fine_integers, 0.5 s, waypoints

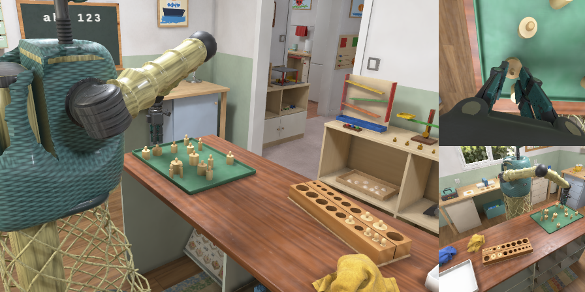R 527 372 88, 0 -1 -100, -21 -98 1, 24. Base. Camera -284 -1191 727, 57 74 -36, 80 -60 3
52705,37232,8800,31153,-3283,-20,2398,0,0,0

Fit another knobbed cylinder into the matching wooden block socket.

52790,37057,5812,31167,-3288,-16,2400,6,1,-4
